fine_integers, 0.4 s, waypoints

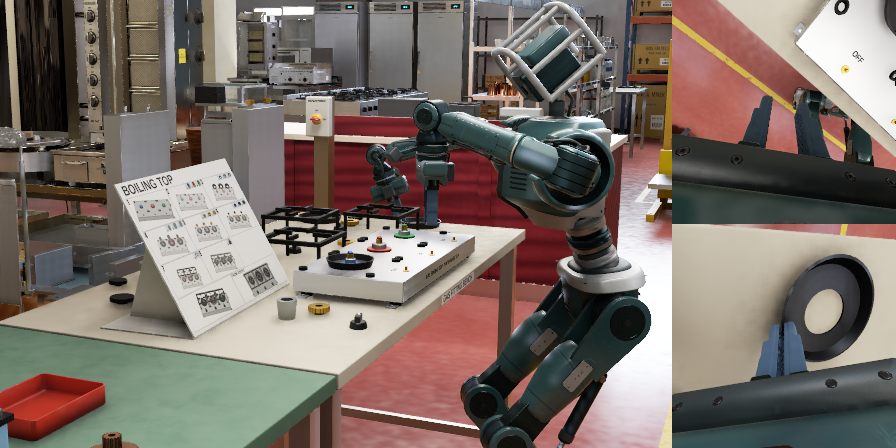R 328 -578 840, -36 8 -93, -91 21 37, 3. L 385 362 1012, 0 0 -100, 0 -100 0, 27. Base. Camera 686 2290 1362, -6 -98 -18, -100 6 0
32771,-57803,83951,17862,-22536,-4291,342,38490,36181,101243,-31406,-5,-2,2672,0,0,0

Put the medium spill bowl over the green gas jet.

33286,-57669,86208,18166,-22305,-4214,0,38519,36169,101236,-31406,-5,-3,2728,-7,23,0
